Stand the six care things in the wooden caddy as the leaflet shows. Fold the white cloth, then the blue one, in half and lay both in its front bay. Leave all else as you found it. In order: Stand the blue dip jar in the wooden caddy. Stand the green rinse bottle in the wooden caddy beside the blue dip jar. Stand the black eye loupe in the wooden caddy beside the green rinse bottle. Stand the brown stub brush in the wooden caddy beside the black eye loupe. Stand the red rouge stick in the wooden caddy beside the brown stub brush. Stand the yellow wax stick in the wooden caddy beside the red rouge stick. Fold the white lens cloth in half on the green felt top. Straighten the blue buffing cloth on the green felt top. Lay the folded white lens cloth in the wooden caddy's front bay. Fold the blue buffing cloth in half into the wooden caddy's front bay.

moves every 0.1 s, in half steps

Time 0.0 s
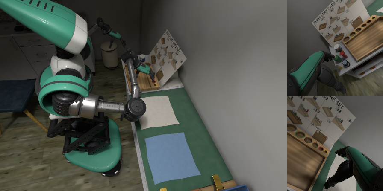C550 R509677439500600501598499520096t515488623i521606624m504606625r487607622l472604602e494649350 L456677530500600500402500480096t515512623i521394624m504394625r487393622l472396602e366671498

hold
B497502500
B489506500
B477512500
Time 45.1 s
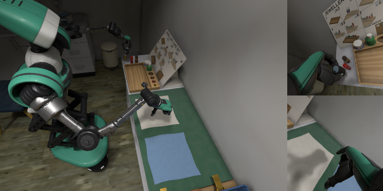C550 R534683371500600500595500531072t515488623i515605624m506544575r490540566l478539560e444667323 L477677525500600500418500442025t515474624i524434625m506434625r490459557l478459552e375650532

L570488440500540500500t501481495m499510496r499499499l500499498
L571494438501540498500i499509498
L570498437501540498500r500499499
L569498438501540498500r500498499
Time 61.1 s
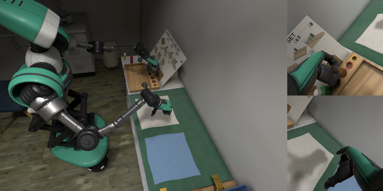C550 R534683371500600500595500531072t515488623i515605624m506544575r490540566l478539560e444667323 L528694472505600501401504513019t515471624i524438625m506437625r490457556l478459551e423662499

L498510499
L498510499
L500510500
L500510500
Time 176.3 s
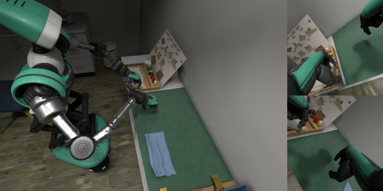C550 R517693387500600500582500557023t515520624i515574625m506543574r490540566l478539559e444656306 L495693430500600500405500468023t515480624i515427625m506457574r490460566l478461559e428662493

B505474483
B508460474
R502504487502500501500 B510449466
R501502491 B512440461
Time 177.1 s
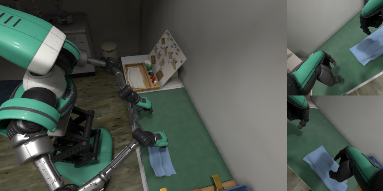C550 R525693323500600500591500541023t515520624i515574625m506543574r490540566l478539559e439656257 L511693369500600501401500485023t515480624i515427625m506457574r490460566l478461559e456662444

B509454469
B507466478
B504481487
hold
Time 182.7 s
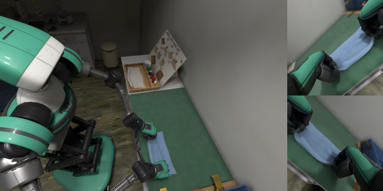C550 R527713299501600500594499534000t516540622i517554623m506544567r490540559l479540553e433663243 L518714344501600500400501493000t516461622i519447623m506457567r490460560l479460554e461669422

Rt500508498i501492498m500500497l500501498 Lt500493498i500507498m500500497r500499497l500500498
Rt500505499i501496499m500500497r500501498 Lt499496499i498504499m500500497l500499498
Rt500503500i500498500m500501498r500501498 Lt500498500i499501500m500499498
Rt500502500i500500501r499501499l500501500 Lt500499500i500500501r500499499l500499499
Rt500505499i500497499m500501501r499501500 Lt500496499i500503499m500499501r500499500l500499501
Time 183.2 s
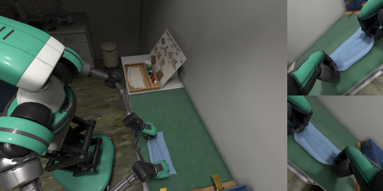C550 R527713299501600500594499534000t516539623i517554624m506544563r490542556l478541552e433663243 L518714344501600500400501493000t515463623i517447624m506456564r490459557l479459552e461668422

Rt500509497i501493497m500500501 Lt501491498i501507498m500500501r499498500l500499500
R500504500t500510497i501492497m500501500r500501500 Lt501490497i501507497m500499500r499499499
Rr500501499l500500499 Lm500500499l500500499
Rm500500499 Lt501490497i501508497r500499499l500500499
Rm500500499 Lm500500499r500499499
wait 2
R500502500 Lm500500499
R500500500 L500500500
R502496501 L500496500
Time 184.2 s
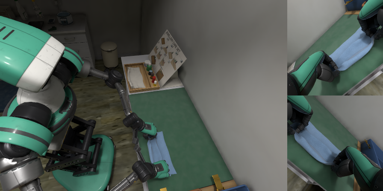C550 R527712299501600500594499534000t516539623i516554624m506545563r490543556l478542551e433663243 L518714344501600500400501493000t515462623i517447624m506455563r490457556l478458551e461668422

R500492503 L501490498
R500482503 L501480498
R499474502 L500470497t501490497
R499464502 L500462500
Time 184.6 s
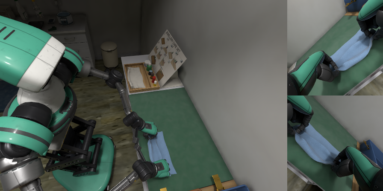C550 R527709300501600500594499534000t516539623i516554624m506545563r490543556l478542551e434662242 L518711344501600500400501493000t515462623i517447624m506455563r490457556l478458551e462668422

R499460502 L500456500
R500458500 L500454500i501509497
R500464500 L500458500
R500476500 L500474500501500498500i502510496
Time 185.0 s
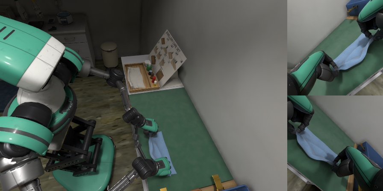C550 R527702300501600500594499534000t516539623i516554624m506545563r490543556l478542551e434660242 L519702344501600500400501493000t515462624i517447625m506455563r490457556l478458551e464665422

R500490500 Lt501489496
hold
L499500502
hold
hold
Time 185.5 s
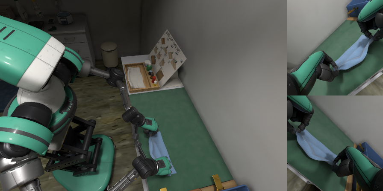C550 R527701300501600500594499534000t516539623i516554624m506545563r490543556l478542551e435659242 L518701344502600500400502493000t515462624i517447624m506455562r490457556l478458551e464665422

hold
hold
hold
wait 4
R500476503 L500476503
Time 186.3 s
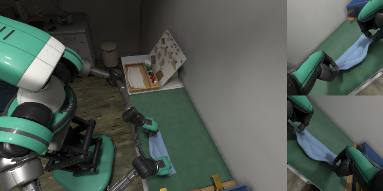C550 R527701300501600500594499534000t516539623i516554624m506545563r490543556l478542551e435659242 L518701344502600500400502493000t515462623i517447624m506455562r490457556l478458551e464665422

R503452507 L503450507e512476504
R505424511500502500500 L506422512500502500500e517464507
R505412513500502500500 L510410517e519462508
R507404525500502500500 L512406528500504500500e516464516
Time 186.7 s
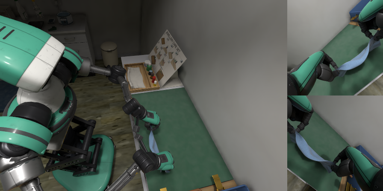C550 R528685302501600501594499533000t516539623i516554624m506545563r490543556l478542551e438656242 L520685346502600500400502494000t515462623i517447624m506455562r490457556l478458551e466659423

R508410540500504500500 L515412545500504500500e509464529
R510424561500506500500 L521428567500506500500
R512442580500508500500 L525448582500508500500
R513466593500510500500 L527472593502510501500
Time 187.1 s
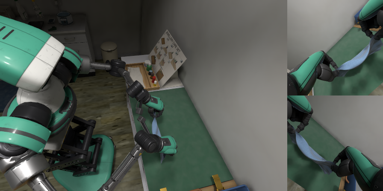C550 R530671315501600501596499529000t516539623i516554624m506545563r490543556l478542551e448653249 L524672360502600500400502499000t515462623i517447624m506455562r490457556l478458551e466653432

R513482598500510500500 L528486599502510501500
R512494600500510500500 L528496599500510500500
R511496601500510500500e549492572 L528498599500510500500
R511496601500512500500 L528496599500512500500
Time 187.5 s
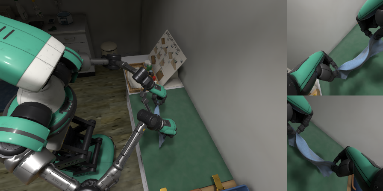C550 R532670335501600500598499522000t516539623i516554624m506545563r490543556l478542551e458653263 L529671380502600500400502506000t515461623i517447624m506455562r490457556l478458551e459652446

R511494601500512500500 L528496601500512500500e457484563
R511496601500510500500 L528496601500510500500e459480557
R511496601500510497500 L528498599500510500500e461480551
R512498600500510497500 L527496596500510500500
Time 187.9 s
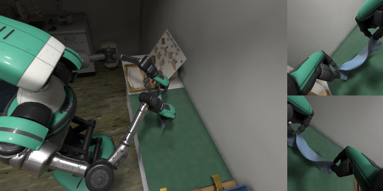C550 R535669355501600500599499515000t516539623i516554624m506545563r490543556l478542551e466650280 L535670400502600500401502514000t515461623i517447624m506455562r490457556l478458551e451649457

R511496594501510498500 L527498593500510500500
R509496577500508500500 L523496578500508500500
R506496556500506500500 L515498558
R503498530501504498500 L508498530500502500500
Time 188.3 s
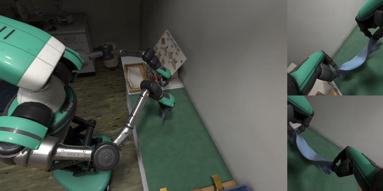C550 R536669370500600499600500509000t516539623i516554624m506545563r490543556l478542551e469647296 L539670415502600500402502518000t515461623i517447624m506455562r490457556l478458551e446646463

hold
hold
hold
hold
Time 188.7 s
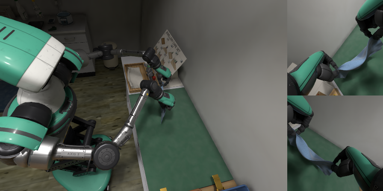C550 R536669370501600500600499509000t516539623i516554624m506545563r490543556l478542551e469647297 L539670415502600500402502519000t515461623i517447624m506455562r490457556l478458551e446646463

R499500502
hold
B499506504
B496514510
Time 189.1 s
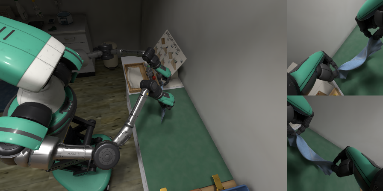C550 R536669372501600501600499510000t516539623i516554624m506545563r490543556l478542551e469647298 L538670417502600500402502518000t515461623i517447624m506455562r490457556l478458551e445646464

B493525517
B491533523
B489541528
B487545531
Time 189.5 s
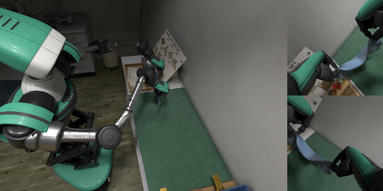C550 R531669397501600500599499516000t516539623i516554624m506545563r490543556l478542551e469647315 L530670441502600500401502511000t515461623i517447624m506455562r490457556l478458551e436646479

B486549534
B486551536
B485551536
B486549534
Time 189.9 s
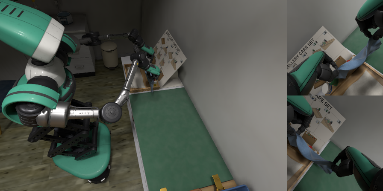C550 R521669431501600500597499526000t516539623i516554624m506545563r490543556l478542551e467647343 L516670475502600500400502501000t515461623i517447624m506455562r490457556l478458551e418646503

B487545531
B489539527
B491531521
B494523515
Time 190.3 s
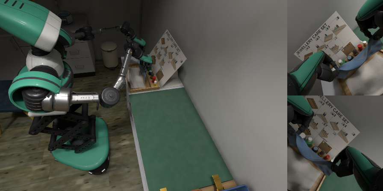C550 R511669455501600500595499532000t516539623i516554624m506545563r490543556l478542551e463647365 L503670499502600500400502495000t515461623i517447624m506455562r490457556l478458551e402646521

B497513509
hold
hold
hold
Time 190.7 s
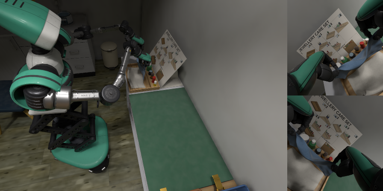C550 R510669457501600500594499533000t516539623i516554624m506545563r490543556l478542551e463647370 L501670501502600500400502493000t515461623i517447624m506455562r490457556l478458551e399646525

hold
hold
hold
hold
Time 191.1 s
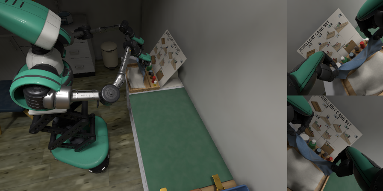C550 R509669458501600500594499533000t516539623i516554624m506545563r490543556l478542551e463647370 L501670502502600500400502493000t515461623i517447624m506455562r490457556l478458551e399646525

hold
hold
hold
hold
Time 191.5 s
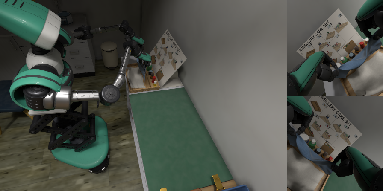C550 R510669457501600500594499533000t516539623i516554624m506545563r490543556l478542551e463647370 L501670501502600500400502493000t515461623i517447624m506455562r490457556l478458551e399646525

hold
hold
hold
hold
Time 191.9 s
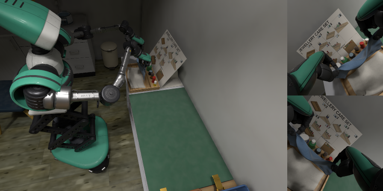C550 R510669457501600500594499533000t516539623i516554624m506545563r490543556l478542551e463647370 L501670501502600500400502493000t515461623i517447624m506455562r490457556l478458551e399646525

hold
hold
hold
hold
hold
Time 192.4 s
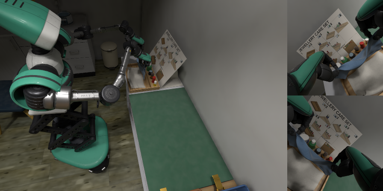C550 R510669457501600500594499533000t516539623i516554624m506545563r490543556l478542551e463647370 L501670501502600500400502493000t515461623i517447624m506455562r490457556l478458551e399646525

hold
hold
hold
R505500476 L505498476
R510500451 L510498451
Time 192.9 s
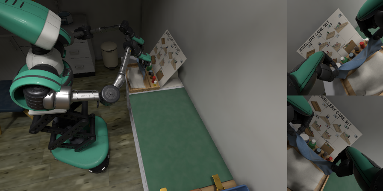C550 R510669457501600500594499534000t516539623i516554624m506545563r490543556l478542551e463647369 L501670500502600500400502493000t515461623i517447624m506455562r490457556l478458551e399646524

R518500420 L517500421
R521500405 L520500406
R523500396 L522498397
R522500397 L521498395
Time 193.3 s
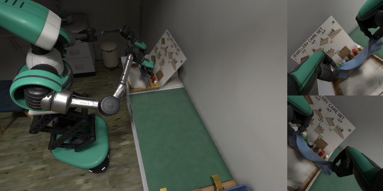C550 R514669439501600501594498533000t516539623i516554624m506545563r490543556l478542551e464651353 L505670483501600500400501494000t515461623i517447624m506455562r490457556l478458551e409649518

R522498397e494504412 L522498397
R522500397 L522498397
R523500396 L522500397
R524500397 L523500396e555496444
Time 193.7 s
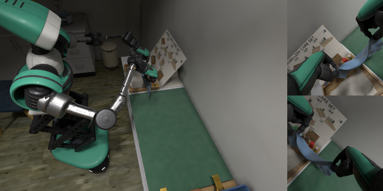C550 R519669418501600501594498533000t516539623i516554624m506545563r490543556l478542551e462652336 L510670462501600500400501493000t515461623i517447624m506455562r490457556l478458551e421651508

R529502398 L529502398
R537504404 L537502404
R550510410 L548508409
R562512417 L559512417
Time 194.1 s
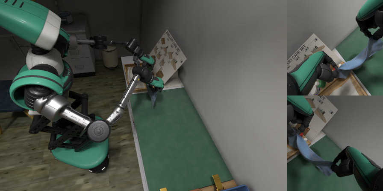C550 R526670399501600501594499534000t516539623i516554624m506545563r490543556l478542551e457652324 L518671443501600500400501494000t515461623i517447624m506455562r490457556l478458551e432649494

R572518426498500499500 L572516426
R579520434 L579520434
R582522441 L585522440500500497500
R577522444 L580524444
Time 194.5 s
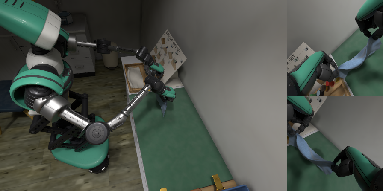C550 R542674385501600500594499534000t516539623i516554624m506545563r490543556l478542551e457651322 L533675429500600500400500494000t515461623i517447624m506455562r490457556l478458551e440645475

R543532454 L544532453
R501540464e483510473 L500542463
R463546476e469518453 L464548479
R444544485 L446546486e482542539
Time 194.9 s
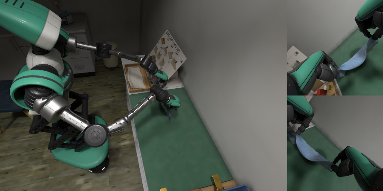C550 R545682377501600501594499534000t516539623i516554624m506545563r490543556l478542551e455652318 L536683421501600501400501494000t515461623i517447624m506455562r490457556l478458551e441647468

R438546490 L443544491
R443544491 L445544490
R448544490 L450546491
R454544489 L453544491
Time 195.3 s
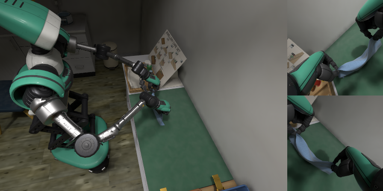C550 R533691375502600500594498533000t516539623i516554624m506545563r490543556l478542551e447656309 L525692419502600500400502494000t515461623i517447624m506455562r490457556l478458551e437655475

R455542490 L454542492
R454542492 L454542492
R454542492 L454542492
R454544492 L455544490
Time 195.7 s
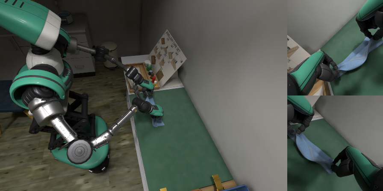C550 R524700373502600500594498533000t516539623i516554624m506545563r490543556l478542551e440658303 L516701417502600500400502494000t515461623i517447624m506455562r490457556l478458551e433661478

R454546489 L455544490
R453546491 L454546492e481522516
R457544491 L457544491
R463538493 L464538492
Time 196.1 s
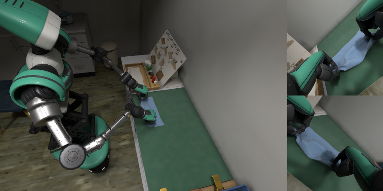C550 R516709371502600501594498533000t516539623i516554624m506545563r490543556l478542551e434658298 L507710415502600501400502494000t515461623i517447624m506455562r490457556l478458551e429666481

R478522496 L479524495499500502500
R492508497
R500500500
hold
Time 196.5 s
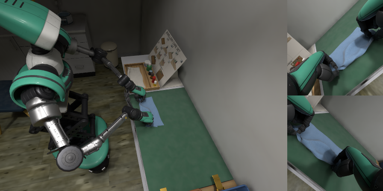C550 R513712370502600501594498533000t516539623i516554624m506545563r490543556l478542551e432658297 L504713414501600500400501494000t515461623i517447624m506455562r490457556l478458551e428668482

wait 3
R499500502
L497500500
hold
L499500502
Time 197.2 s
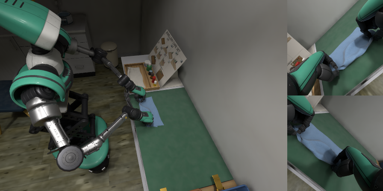C550 R513712370502600500594498533000t516539623i516554624m506545563r490543556l478542551e432658297 L504713414501600500400501494000t515461623i517447624m506455562r490457556l478458551e428668482

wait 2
R500498500t500507498i501494498m500500501l500500501 L500498500
R500496500t500497500i500504500m500500503r500498503
R500494500t500485501i499515501m500497507r500497506l501498505
R500494500t499481501i498518501m500499510r500498509l501498507
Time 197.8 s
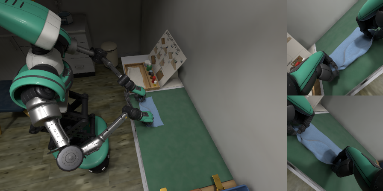C550 R513711370502600501594498533000t516536623i516558624m507544566r490541559l478541552e432658297 L504713414501600500400501494000t515461623i517447624m506455562r490457556l478458551e428668482

R500494500t499483501i498516501m500499507l501498506
R500494500t499492500i499507500m500501505r500500504l501499504
R500492500t500497500i500502500r500500502l500500502
R500490500l500500501
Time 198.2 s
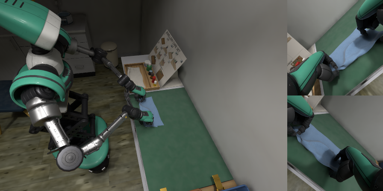C550 R513710370502600501594498533023t515521624i515573625m507544574r490540566l479539559e433658297 L504713414501600500400501494000t515461623i517447624m506455562r490457556l478458551e428668482

R500490500
R500490500
R499490502
R499492502
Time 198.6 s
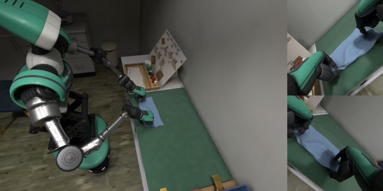C550 R513708371502600500594498533024t515520624i515573625m507544574r490540566l478539559e433657297 L504713414501600500400501494000t515461623i517447624m506455562r490457556l478458551e428668482

R500494500
hold
hold
hold
R504508498t500497500i500503500 L500496500
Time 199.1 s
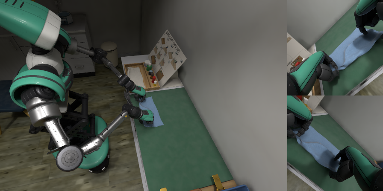C550 R513708370502600501594498533024t515520624i515573625m507544574r490540566l478539559e433657297 L504713414501600500400501494000t515461623i517447624m506455562r490457556l478458551e428668482

R508518496500498500500 L500492500
R506524495 L500490500
R502522497 L500490500
R500514500
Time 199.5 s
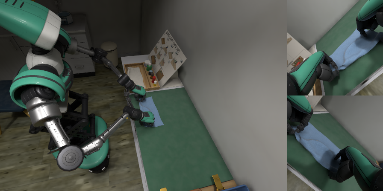C550 R514712370501600501594498534028t515517624i515576625m507544574r490540566l478539559e433658297 L504711414501600500400501494000t515461623i517447624m506455562r490457556l478458551e428667482

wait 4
R500502500t501500500
R500504500
R500506500
hold
L500500500
hold
hold
